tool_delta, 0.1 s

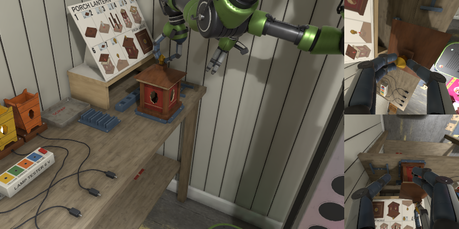R 186 452 1047, -33 94 10, -30 0 -96, 46, tips 0 -32 146, 12 31 146, -12 31 147. L -9 428 1051, -36 92 12, 87 39 -30, 19, tips 0 18 144, 12 -18 145, -12 -18 146. Base. Camera 668, 3 55 84, 100 -6 0

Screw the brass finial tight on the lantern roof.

R500500500500500500499t500500500i500500500m500500500 L499500500499525563485t500482493i500514494m500516494
